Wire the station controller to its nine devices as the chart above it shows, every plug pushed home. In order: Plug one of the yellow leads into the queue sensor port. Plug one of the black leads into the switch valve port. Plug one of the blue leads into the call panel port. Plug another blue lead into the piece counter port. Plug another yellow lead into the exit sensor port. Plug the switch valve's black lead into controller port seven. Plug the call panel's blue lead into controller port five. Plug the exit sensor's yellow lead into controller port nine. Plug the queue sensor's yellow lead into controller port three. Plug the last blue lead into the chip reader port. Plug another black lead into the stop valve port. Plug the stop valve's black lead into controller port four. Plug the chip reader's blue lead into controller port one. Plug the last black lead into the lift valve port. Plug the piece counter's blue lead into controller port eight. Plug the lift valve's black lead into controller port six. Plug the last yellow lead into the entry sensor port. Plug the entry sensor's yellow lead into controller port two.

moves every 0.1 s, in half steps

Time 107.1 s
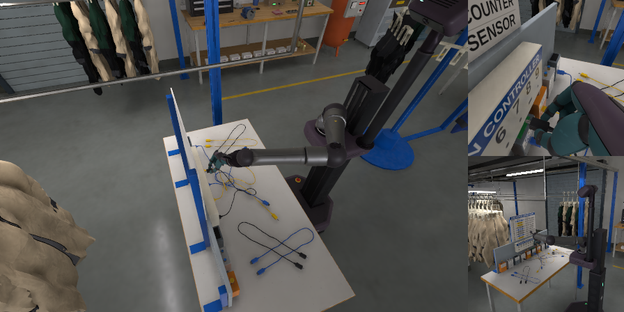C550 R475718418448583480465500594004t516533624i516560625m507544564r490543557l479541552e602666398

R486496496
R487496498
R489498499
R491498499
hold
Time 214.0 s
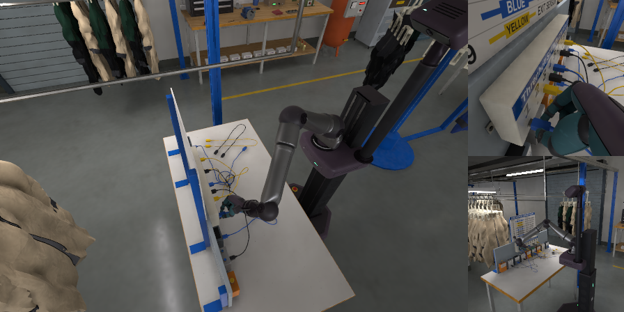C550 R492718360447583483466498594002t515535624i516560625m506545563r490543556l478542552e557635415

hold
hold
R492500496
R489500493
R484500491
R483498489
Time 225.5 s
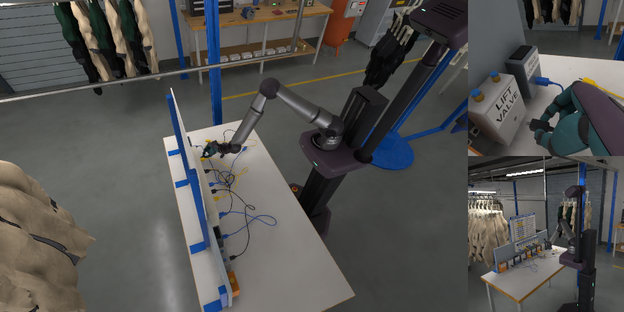C550 R460755470439576477466500594003t515534624i516559625m507545563r490543556l478541551e545644479

hold
R503498501
R501498504
hold
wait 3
R497498497
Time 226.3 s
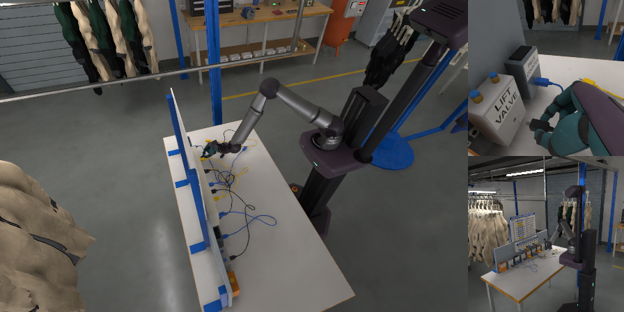C550 R460755471439576477466500594003t515534624i516559625m507545563r490543556l478541551e545644479

R490500495500502500500
R485500493500504500500
R482502491
R482500491
R485498493500502500500
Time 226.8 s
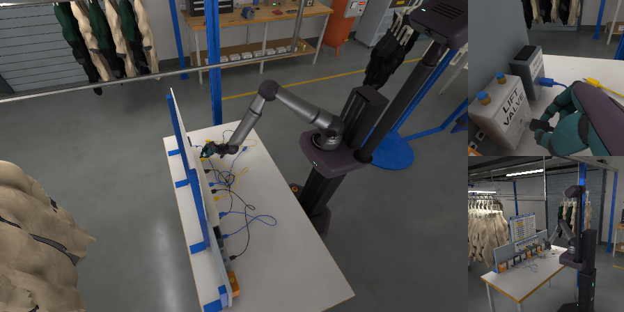C550 R456756469438576478467500594003t515534624i516559625m507545563r490543556l478541551e544645477

R487498494
R488498496
R490498495
R490498497
hold
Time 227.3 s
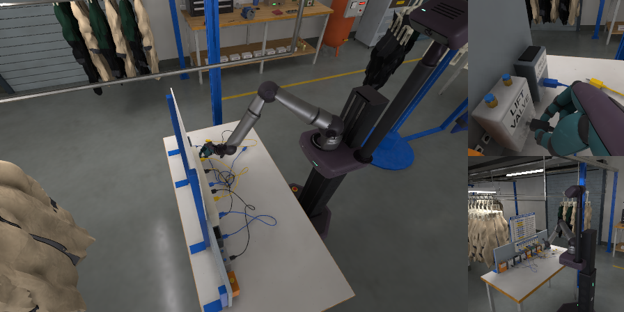C550 R454755469438576479468500595003t515534624i516559625m507545563r490543556l478541551e543646476

hold
hold
hold
R497500492t505522492i504478491r500500501
R495500491t506531486i506470485
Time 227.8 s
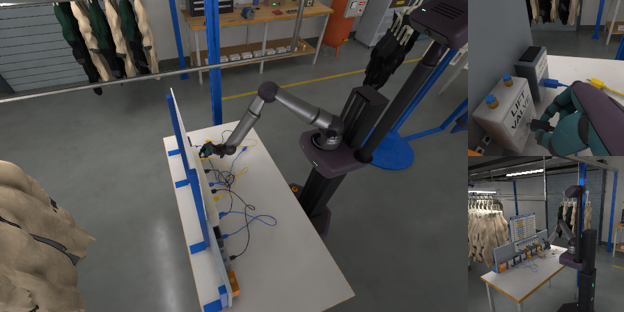C550 R454755469438576479468500595002t514534624i516559625m507545563r490543556l478541551e543646476

R492500488t506531485i506469484
R492500488t506531485r500500499
Ri507468484
Rt507530486
R495498491
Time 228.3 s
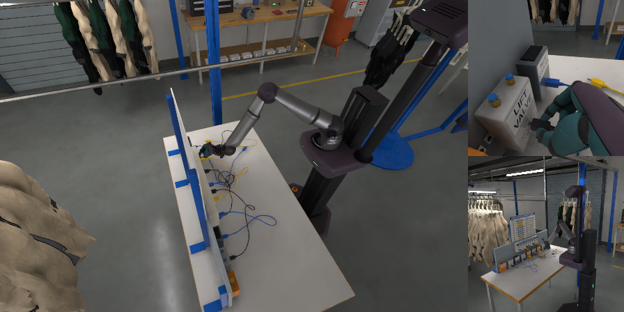C550 R453756468438576479468500595001t514536623i516560625m507545563r490543556l478541551e542647475

hold
hold
R492498488
R488498485
R485498482
R483498482
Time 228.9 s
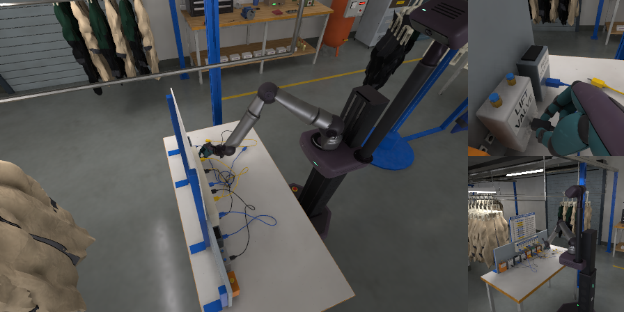C550 R453756468438576480469500595001t514536623i516560625m507545563r490543556l478541551e542647474

R485498482
hold
hold
hold
R497500491
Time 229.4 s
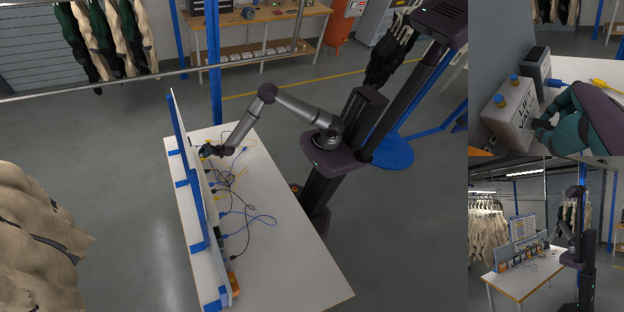C550 R452755467438576480469500595001t514536623i515560625m507545563r490543556l478541551e542647474

R501500496
R504500499
R506500500
hold
hold
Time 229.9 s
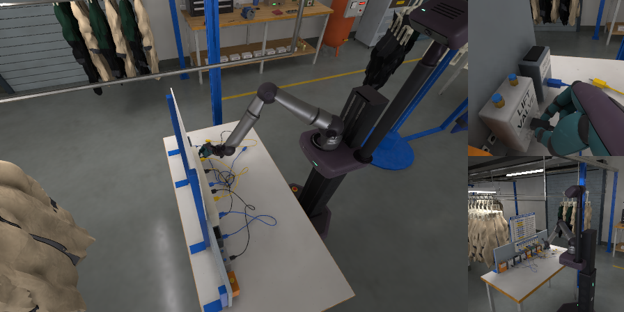C550 R452755468438576479468500595001t516536623i516560625m507545563r490543556l478541551e542647475

hold
Rt504523490i505474488
R501498496t501508497i501491497
Rt500499500i500501500
R504496499500498500500t500497500i500503500
R521478505500490500500t500495500i500504500
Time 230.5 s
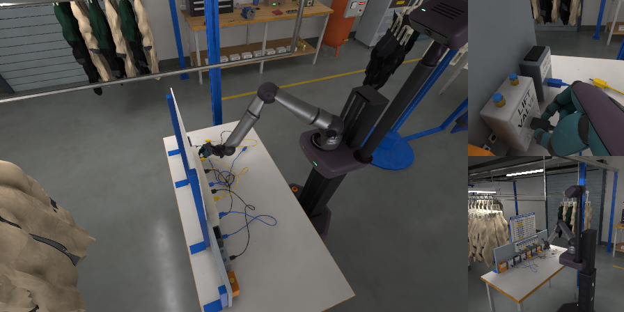C550 R452755467438576479468500595005t516534623i515563626m507545563r490543556l478541551e542647475

R541460515500478500500t500494501i500504500m500499505r500498504l500500503
R562442527500456500500m500499504r500499504l500499503e561432578
R577436533500434500500i500501500m499499508r500498507l501498506e587434622
R585440536500416500500i500499500l500499503e609456661
R591448536499406498500m500501504r500500503l500500503e634486691
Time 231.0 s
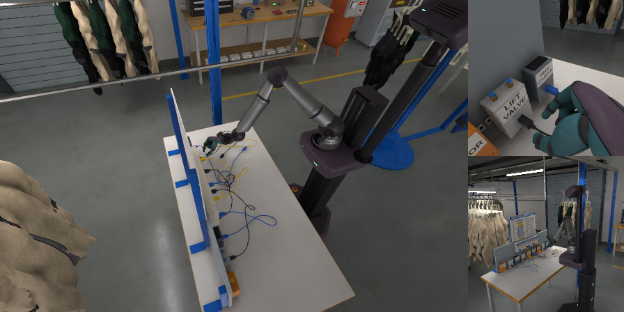C550 R465745471450576458436500577012t516528624i515567626m506543571r490540563l478540556e554636491

R592456534499400498500m500500502r500500502l500500502e655532711
R590460534502396499500m500500502r500500502
R585462536503396501500
R578464543503396503500m500500502r500500501l501500501e662672668
R573466545502398506500r500500501
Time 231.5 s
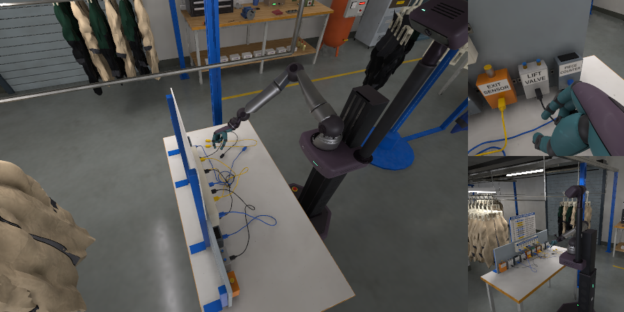C550 R481739474486577438403502525011t516528624i515566626m506543574r490541565l478539558e584651529

R569472540502396506500
R564480533499396504500
R561486523499394503500
R556492516498394501500
R550496510498394501500
